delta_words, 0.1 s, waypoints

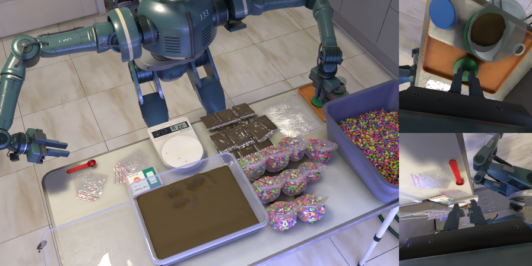R -468 1125 905, 75 59 29, -37 0 93, 27. L 441 1200 1208, 0 100 1, 55 1 -84, 15. Base. Camera 1233, -1 76 65, 100 2 0

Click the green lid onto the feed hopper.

R right 0 tipaway 0 L up 16 ccw 1 close 15 B500500500
